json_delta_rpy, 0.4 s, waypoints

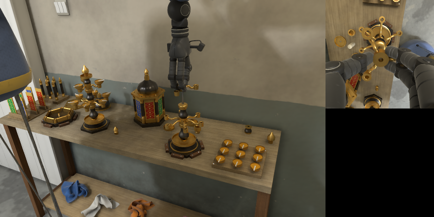R 663 -214 283, 0 -3 -100, -96 -28 1, 19, tips 0 -22 176, 15 19 178, -15 20 177. Camera -69 -799 643, 65 62 -44, 67 -74 -6

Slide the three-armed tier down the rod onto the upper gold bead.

{"arm": {"position": {"x": 0.0, "y": -0.3, "z": -52.0}, "grip": 0.03, "thumb": {"thumb_x": 0.0, "thumb_y": 10.2, "thumb_z": -3.5}, "index": {"index_x": 0.0, "index_y": -7.5, "index_z": -2.0}, "middle": {"middle_x": 0.0, "middle_y": -8.6, "middle_z": -3.3}}}
